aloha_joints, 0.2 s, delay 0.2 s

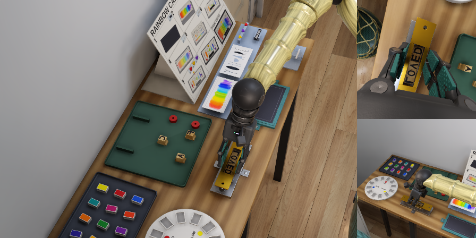R joints 112 32 80 123 107 63 -12, 551 83 64, 1 32 -95, 98 16 6, 41. Torso joints 474. Camera 130 1000 1472, 35 -53 -77, -86 -52 -3
[1.957, 0.557, 1.402, 2.145, 1.869, 1.105, -0.205, 0.37, 0.474]

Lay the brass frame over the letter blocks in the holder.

[1.956, 0.558, 1.397, 2.152, 1.854, 1.096, -0.198, 0.29, 0.474]
